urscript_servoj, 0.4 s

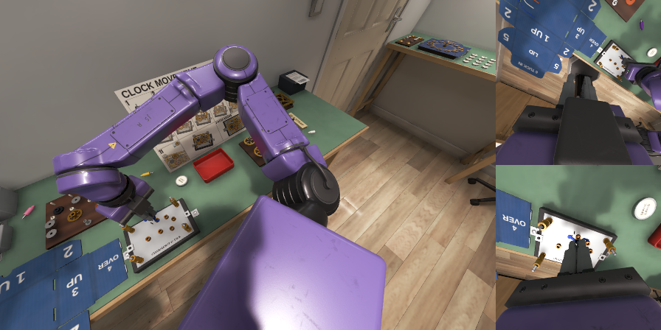R joints 117 31 72 115 82 94 42, 405 -57 82, 0 0 -100, 13 -99 0, 6. L joints 157 36 58 99 2 -121 92, 406 156 316, 0 1 -100, 0 -100 -1, 18. Torso joints 673. Base. Head -59 54. Camera 88 -63 529, 30 -50 -81, -86 -52 0
servoj([2.0420, 0.5474, 1.2607, 2.0026, 1.4265, 1.6344, 0.7383]) # right
rq_move(240) # right
servoj([2.7333, 0.6345, 1.0086, 1.7325, 0.0333, -2.1035, 1.6026]) # left
rq_move(206) # left
set_torso([0.673])
set_base([0.000, 0.000, 0.0000])
set_head([-1.0283, 0.9411])

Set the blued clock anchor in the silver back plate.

servoj([2.0231, 0.5440, 1.2498, 2.0054, 1.4119, 1.6140, 0.7536]) # right
rq_move(255) # right
set_base([0.000, 0.000, 0.0005])
set_head([-1.0271, 0.9412])
